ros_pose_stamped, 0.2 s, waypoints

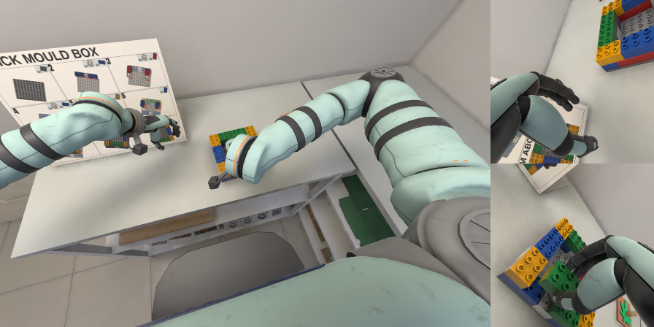R 387 -79 83, 1 -10 -99, 100 6 1, 26, tips 13 21 104, 19 59 105, 4 59 105. L 504 100 87, 0 0 -100, -70 71 0, 46, tips 13 -10 104, 20 -69 105, 6 -68 106. Base. Head -15 53. Camera 140 -20 528, 46 -16 -87, -26 -96 4
right_pose: {position: {x: 0.3865, y: -0.0791, z: 0.0827}, orientation: {x: 0.685, y: 0.727, z: -0.033, w: 0.039}}
right_gripper: {position: 0.0256}
right_thumb: {thumb_x: 0.0130, thumb_y: 0.0207, thumb_z: 0.1042}
right_index: {index_x: 0.0195, index_y: 0.0589, index_z: 0.1050}
right_middle: {middle_x: 0.0044, middle_y: 0.0589, middle_z: 0.1048}
left_pose: {position: {x: 0.5043, y: 0.0999, z: 0.0867}, orientation: {x: 0.380, y: -0.925, z: 0.002, w: 0.000}}
left_gripper: {position: 0.0462}
left_thumb: {thumb_x: 0.0129, thumb_y: -0.0097, thumb_z: 0.1042}
left_index: {index_x: 0.0201, index_y: -0.0686, index_z: 0.1053}
left_middle: {middle_x: 0.0058, middle_y: -0.0684, middle_z: 0.1057}
base: {forward: 0.0000, left: 0.0000, turn_left: 0.000}
head: {pan: -0.270, tilt: 0.919}

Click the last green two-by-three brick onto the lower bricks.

right_pose: {position: {x: 0.3840, y: -0.0811, z: 0.0722}, orientation: {x: 0.686, y: 0.726, z: -0.036, w: 0.040}}
right_gripper: {position: 0.0115}
right_thumb: {thumb_x: 0.0157, thumb_y: 0.0496, thumb_z: 0.0926}
right_index: {index_x: 0.0179, index_y: 0.0441, index_z: 0.1010}
right_middle: {middle_x: 0.0042, middle_y: 0.0444, middle_z: 0.0990}
left_pose: {position: {x: 0.5047, y: 0.1006, z: 0.0863}, orientation: {x: 0.380, y: -0.925, z: 0.002, w: 0.001}}
left_gripper: {position: 0.0468}
left_thumb: {thumb_x: 0.0122, thumb_y: -0.0089, thumb_z: 0.1042}
left_index: {index_x: 0.0201, index_y: -0.0691, index_z: 0.1054}
left_middle: {middle_x: 0.0059, middle_y: -0.0690, middle_z: 0.1053}
base: {forward: 0.0000, left: 0.0000, turn_left: -0.001}
